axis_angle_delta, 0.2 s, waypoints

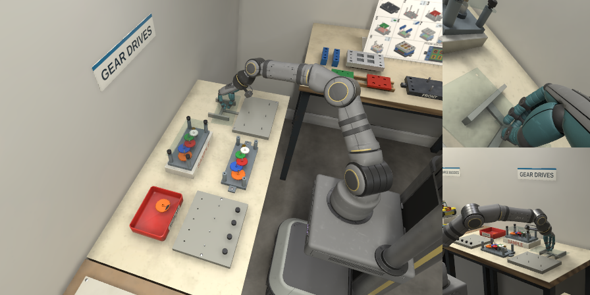R 579 -258 37, 0 0 -100, 100 8 0, 2, tips 13 30 105, 20 45 106, 6 45 105. Base. Camera 317 586 791, 21 -62 -75, -95 -31 -1

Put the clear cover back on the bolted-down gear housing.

position: 0.0 0.0 0.1; gripper: 0.0; thumb: 0.2 1.5 -0.6; index: -0.2 -0.5 -0.2; middle: -0.1 -0.7 -0.3
base: 0.0 0.0 0.0
